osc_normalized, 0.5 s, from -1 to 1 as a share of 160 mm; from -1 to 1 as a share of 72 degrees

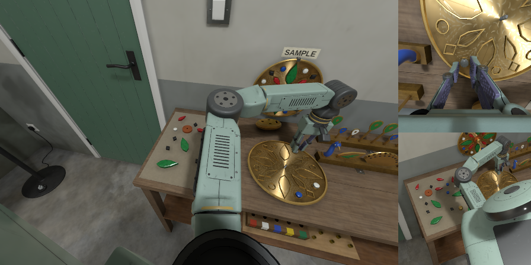R 776 -181 822, 0 0 -100, -30 95 0, 23. Base. Camera 231 33 1306, 65 29 -70, 41 -91 0

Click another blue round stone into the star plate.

[-0.023, 0.429, 0.059, 0.001, -0.002, 0.014, 0.50, 0.000, 0.000, 0.000]
